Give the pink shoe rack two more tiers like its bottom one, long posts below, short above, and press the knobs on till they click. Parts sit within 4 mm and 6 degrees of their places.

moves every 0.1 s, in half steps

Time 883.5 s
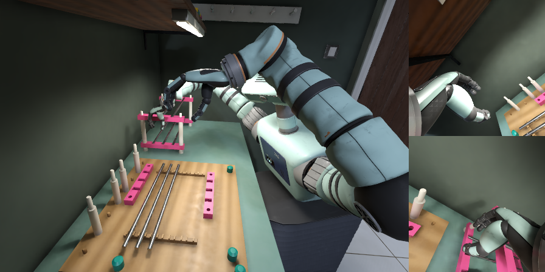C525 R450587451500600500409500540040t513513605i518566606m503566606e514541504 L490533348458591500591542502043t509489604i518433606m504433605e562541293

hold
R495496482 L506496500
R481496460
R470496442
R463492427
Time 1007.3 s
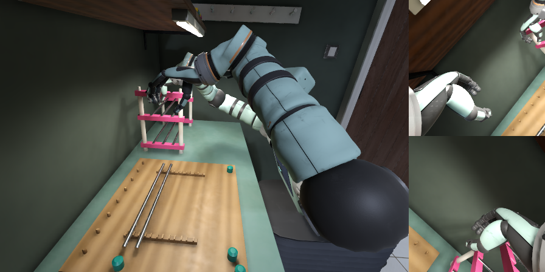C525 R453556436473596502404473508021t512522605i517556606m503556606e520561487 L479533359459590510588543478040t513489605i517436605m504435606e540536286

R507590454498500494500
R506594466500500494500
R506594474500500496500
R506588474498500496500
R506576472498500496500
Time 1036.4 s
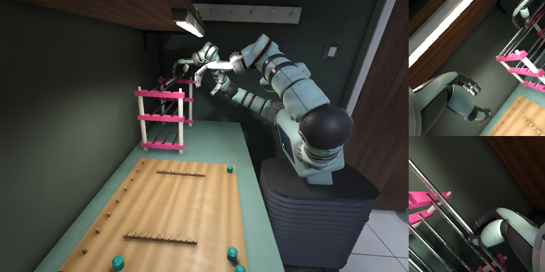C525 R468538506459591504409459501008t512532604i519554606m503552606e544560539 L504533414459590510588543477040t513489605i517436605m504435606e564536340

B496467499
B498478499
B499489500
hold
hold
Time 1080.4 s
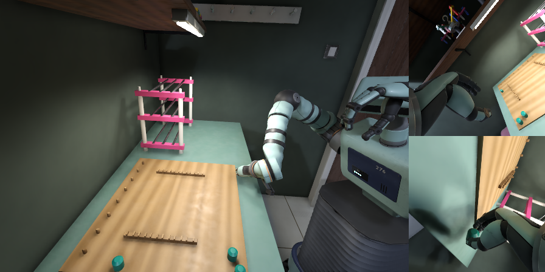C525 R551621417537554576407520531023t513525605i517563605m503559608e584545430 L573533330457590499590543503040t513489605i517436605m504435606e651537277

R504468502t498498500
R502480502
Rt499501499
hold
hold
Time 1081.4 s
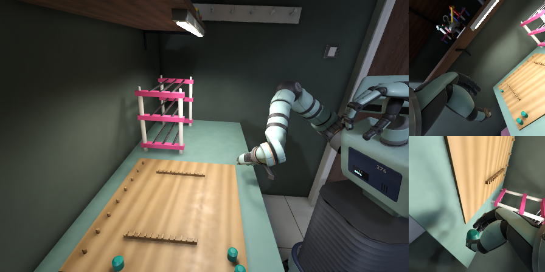C525 R551609419535562570406519530025t511523604i517563605m503557608e587537440 L573533330457590499590543503040t513489605i517436605m504435606e652536277

R500432522471502512500e516472575
R499434518469502512500e521476574
R499438518469502512500e521482572
R501438518469502514500e521488570
R503442518469502514500e519500572
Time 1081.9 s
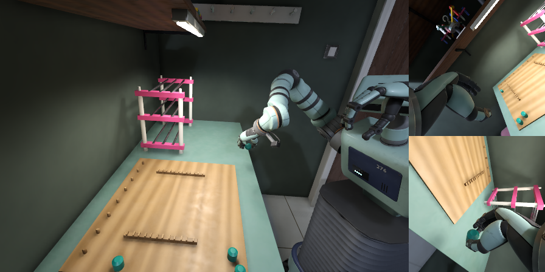C525 R550592423527584548405516526025t511523604i517563605m503557608e593530462 L573533330457590499590543503040t513489605i517436605m504435606e652536277

R501444518469502512500e515512571
R499446518469502512500e515512565
R501448518469502514500e520512560
R503448516469502514500e518518557
R501448516469502512500e514524553
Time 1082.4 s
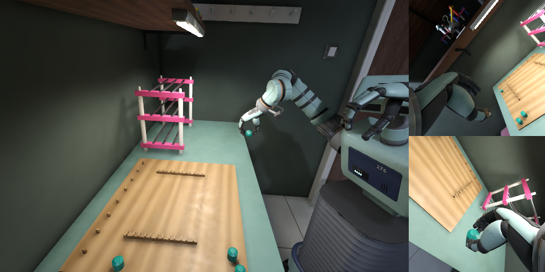C525 R550578427516597519403512523025t511523604i517563605m503557608e599533481 L573533330457590499590543503040t513489605i517436605m504435606e651536277

R501448516469502512500e516522549
R503450518467502514500e517526547
R503448518467502514500e515528543
R501446518469502512500
R501446516469502512500
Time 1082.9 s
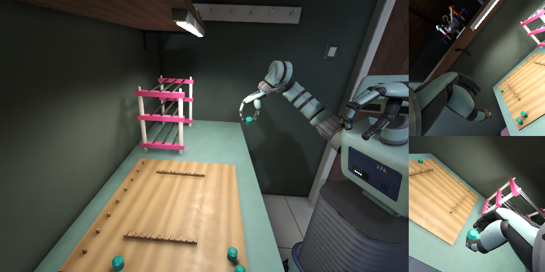C525 R549565430506599491403507522025t511523604i517563605m503557608e605539495 L573533331457590499590543503040t513489605i517436605m504435606e651536277

R501442516469502514500
R503440518469502514500
R503438518469502514500
R501438518471502512500
R501438518473502510500
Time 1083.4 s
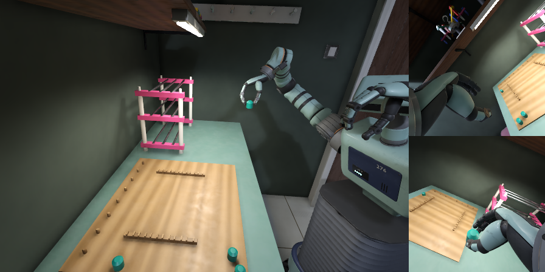C525 R548548435492591459403502522025t511523604i517563605m503557608e611543503 L573533331457590499590543503040t513489605i517436605m504435606e651536277

R501446514479502509500
R501456510485502507500
R502472506492500503500
hold
hold
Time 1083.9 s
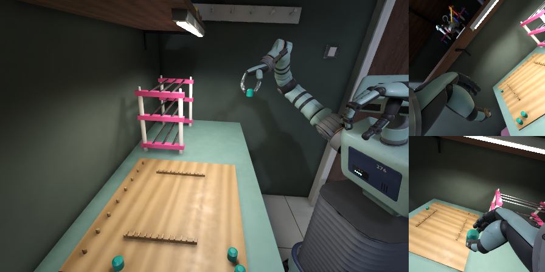C525 R548538437488585448403500523025t511523604i517563605m503557608e613544504 L573533331457590499590543503040t513489605i517436605m504435606e651536277

hold
hold
hold
R504498496
hold
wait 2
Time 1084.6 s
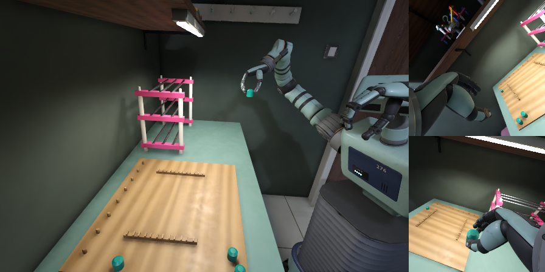C525 R548538437488585448403500523025t511523604i517563605m503557608e613544504 L573533331457590499590543503040t513489605i517436605m504435606e651536277

B502499499
B507495497
R500498500 B514488494
B521482490
B527477486
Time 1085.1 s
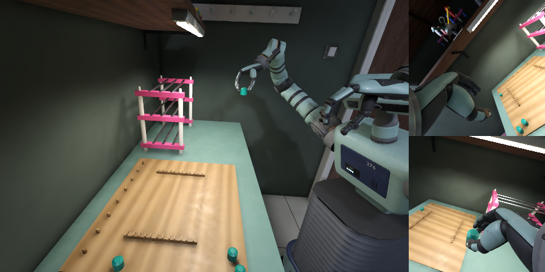C525 R543538442487585449403500525025t511523604i517563605m503557608e608543509 L566533336457590500590543501040t513489605i517436605m504435606e642536281

B533471483
B539467481
B543463479
B546460478
B549458476
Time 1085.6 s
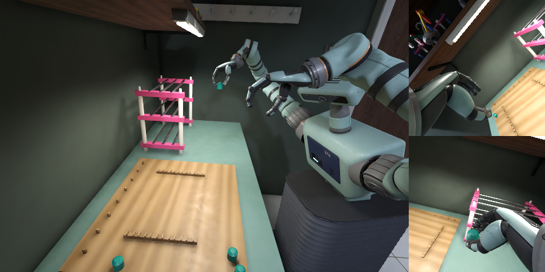C525 R518538472483585450406500533025t511523604i517563605m503557608e591543530 L532533364457590503590543493040t513489605i517436605m504435606e608536300

B551456475
B551456475
B550457475
B548458476
B546460477
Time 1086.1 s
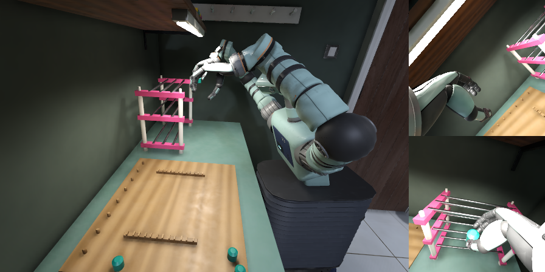C525 R494539508478585452409500542025t511523604i517563605m503557608e573544559 L497533399458591507589543485040t513489605i517436605m504435606e568536328

B543463479
B539467481
B533472484
B527477487
B520483490
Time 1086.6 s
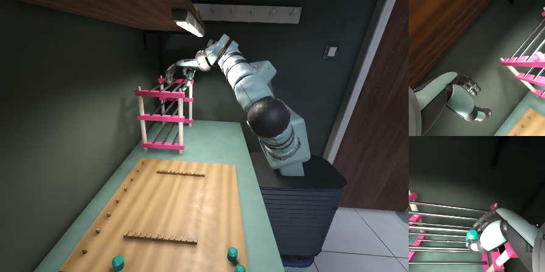C525 R480539534475585453412500547025t511523604i517563605m503557608e561543580 L476533425459591510588542479040t513489605i517436605m504435606e540536350

B513489493
B506494497
hold
hold
hold
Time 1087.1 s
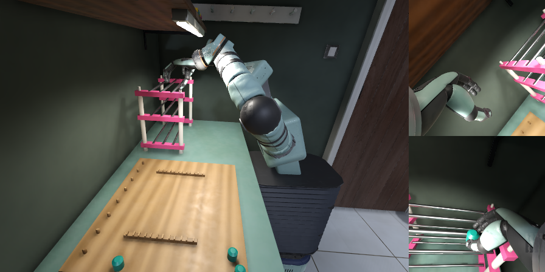C525 R479538536474585454412500548025t511523604i517563605m503557608e559543584 L475533427458590510588543478040t513489605i517436605m504435606e535536355

hold
hold
hold
hold
R489496511
